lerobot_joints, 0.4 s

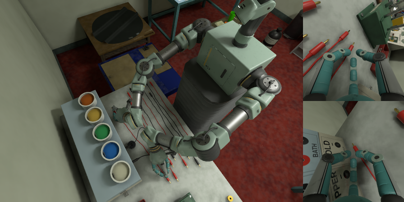R joints 76 3 -105 56 92 -126 -6, 630 -186 839, 24 -73 -64, -21 60 -77, 14, tips 0 -15 146, 13 7 146, -13 7 146. L joints 86 14 -123 74 113 -125 16, 557 273 840, 5 77 -64, 5 63 77, 17, tips 0 16 147, 14 -8 147, -14 -8 147. Torso joints 366. Base. Camera 678 296 1788, -26 -40 -88, -86 51 2
{"right_j1.pos": 76.0, "right_j2.pos": 3.2, "right_j3.pos": -105.3, "right_j4.pos": 55.6, "right_j5.pos": 92.3, "right_j6.pos": -126.5, "right_j7.pos": -5.8, "right_grip.pos": 10, "right_thumb_x.pos": 0.0, "right_thumb_y.pos": -15.2, "right_thumb_z.pos": 146.2, "right_index_x.pos": 12.6, "right_index_y.pos": 7.2, "right_index_z.pos": 146.1, "right_middle_x.pos": -12.9, "right_middle_y.pos": 7.3, "right_middle_z.pos": 146.0, "left_j1.pos": 85.6, "left_j2.pos": 13.6, "left_j3.pos": -123.1, "left_j4.pos": 74.4, "left_j5.pos": 113.4, "left_j6.pos": -124.8, "left_j7.pos": 15.8, "left_grip.pos": 12, "left_thumb_x.pos": 0.0, "left_thumb_y.pos": 16.1, "left_thumb_z.pos": 146.6, "left_index_x.pos": 14.0, "left_index_y.pos": -8.2, "left_index_z.pos": 146.7, "left_middle_x.pos": -14.4, "left_middle_y.pos": -8.3, "left_middle_z.pos": 146.8, "t1.pos": 366.2, "forward.pos": 0.0, "left.pos": 0.0, "turn_left.pos": 0.0}

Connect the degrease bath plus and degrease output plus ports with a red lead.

{"right_j1.pos": 72.3, "right_j2.pos": -2.3, "right_j3.pos": -105.1, "right_j4.pos": 41.4, "right_j5.pos": 88.8, "right_j6.pos": -122.1, "right_j7.pos": -10.0, "right_grip.pos": 11, "right_thumb_x.pos": 0.0, "right_thumb_y.pos": -15.6, "right_thumb_z.pos": 146.3, "right_index_x.pos": 13.2, "right_index_y.pos": 7.5, "right_index_z.pos": 146.4, "right_middle_x.pos": -14.4, "right_middle_y.pos": 8.0, "right_middle_z.pos": 146.8, "left_j1.pos": 81.8, "left_j2.pos": 10.9, "left_j3.pos": -123.3, "left_j4.pos": 66.0, "left_j5.pos": 113.2, "left_j6.pos": -124.0, "left_j7.pos": 15.4, "left_grip.pos": 12, "left_thumb_x.pos": 0.0, "left_thumb_y.pos": 16.3, "left_thumb_z.pos": 146.7, "left_index_x.pos": 14.4, "left_index_y.pos": -8.5, "left_index_z.pos": 146.9, "left_middle_x.pos": -14.9, "left_middle_y.pos": -8.7, "left_middle_z.pos": 146.8, "t1.pos": 366.2, "forward.pos": 0.0, "left.pos": 0.0, "turn_left.pos": 0.0}
